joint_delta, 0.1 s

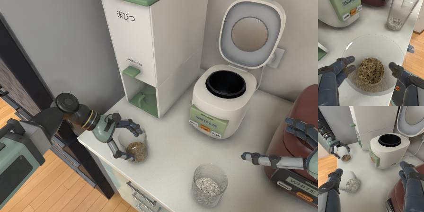R joints 22 98 180 59 -96 7, 671 -202 236, 29 80 -52, 93 -36 -3, 126, tips 0 -75 146, 12 74 147, -12 74 147. L joints 16 84 19 45 -76 5, 554 141 61, 35 -62 -71, -87 -49 0, 77, tips 0 50 145, 12 -45 146, -12 -44 146. Torso joints 621. Camera 338 -159 637, 51 43 -74, 59 -80 -6

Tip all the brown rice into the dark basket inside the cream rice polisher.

L500505499499495504485t500484499i500515499m500514499
